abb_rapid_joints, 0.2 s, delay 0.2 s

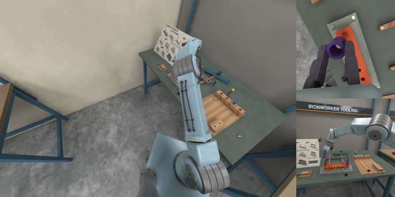R joints -33 61 -46 59 43 68 107, 768 218 175, 33 26 -91, 63 -78 0, 26. Torso joints 582. Camera 5 210 700, 51 20 -84, 36 -93 0
MoveAbsJ [-33.1,61.2,-45.7,58.8,42.9,67.6,107.5], vmax, fine, tool0;
g_MoveTo 26.4;
Set_torso [582.0];

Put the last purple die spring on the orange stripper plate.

MoveAbsJ [-33.1,61.4,-45.3,59.6,43.6,66.6,107.0], vmax, fine, tool0;
g_MoveTo 0.7;
